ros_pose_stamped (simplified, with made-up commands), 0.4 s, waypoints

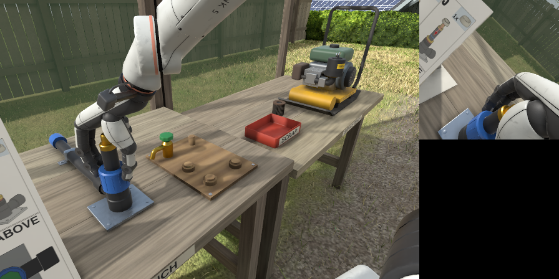R 538 256 109, -1 -1 -100, 76 66 -1, 50, tips 21 31 176, 34 102 178, 9 103 178, -14 60 80, -31 59 73. Base. Camera 41 266 427, 79 -39 -48, -44 -90 0
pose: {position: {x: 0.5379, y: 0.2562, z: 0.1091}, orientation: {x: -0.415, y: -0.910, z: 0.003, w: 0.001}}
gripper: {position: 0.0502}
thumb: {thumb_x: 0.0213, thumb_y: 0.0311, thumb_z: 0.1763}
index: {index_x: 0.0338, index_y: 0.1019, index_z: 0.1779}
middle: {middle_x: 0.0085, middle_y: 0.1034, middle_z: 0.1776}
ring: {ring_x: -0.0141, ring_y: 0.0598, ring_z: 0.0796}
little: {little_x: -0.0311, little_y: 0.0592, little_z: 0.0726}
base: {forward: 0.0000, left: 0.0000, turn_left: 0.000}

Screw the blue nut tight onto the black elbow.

pose: {position: {x: 0.5376, y: 0.2556, z: 0.1102}, orientation: {x: -0.526, y: -0.850, z: 0.004, w: -0.004}}
gripper: {position: 0.0353}
thumb: {thumb_x: 0.0231, thumb_y: 0.0554, thumb_z: 0.1707}
index: {index_x: 0.0320, index_y: 0.0880, index_z: 0.1750}
middle: {middle_x: 0.0082, middle_y: 0.0901, middle_z: 0.1737}
ring: {ring_x: -0.0145, ring_y: 0.0595, ring_z: 0.0797}
little: {little_x: -0.0305, little_y: 0.0591, little_z: 0.0725}
base: {forward: -0.0001, left: -0.0001, turn_left: 0.000}
